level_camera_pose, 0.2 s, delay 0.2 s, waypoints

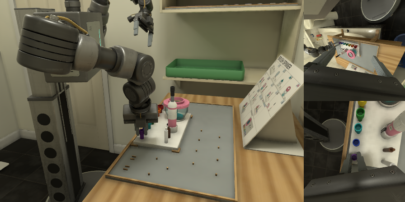R -44 386 737, -2 90 43, 100 0 4, 17. L -47 109 1209, -7 80 -59, 53 53 66, 110. Base. Camera 440, -1 35 94, 100 2 0
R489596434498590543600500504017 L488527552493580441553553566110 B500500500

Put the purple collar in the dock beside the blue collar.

R489597434498591542600500504024 L488527553
